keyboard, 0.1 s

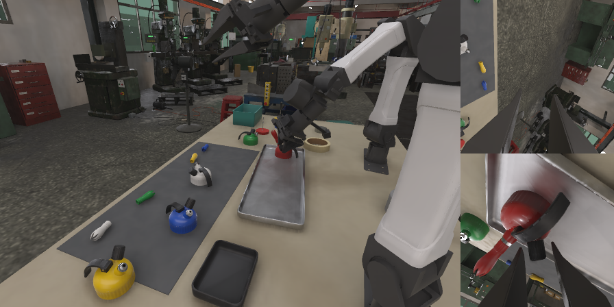R 184 315 728, -54 80 27, 26 47 -85, 33. L -35 13 503, -72 56 40, -51 -83 23, 36. Camera 363, 0 43 90, 100 -1 0

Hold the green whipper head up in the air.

R> d2 l1
